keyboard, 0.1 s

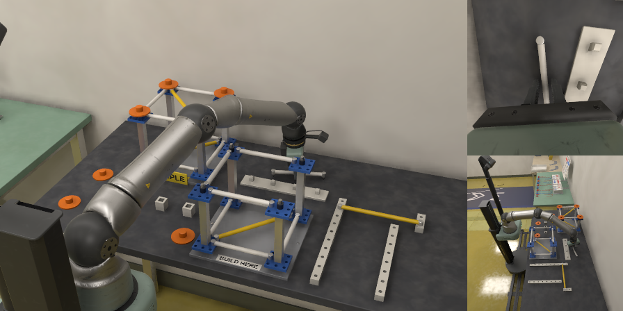R 183 1010 1476, 12 99 11, -13 12 -98, 24. Base. Camera 1032, -1 54 84, 100 2 0

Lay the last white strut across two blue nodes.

> x24
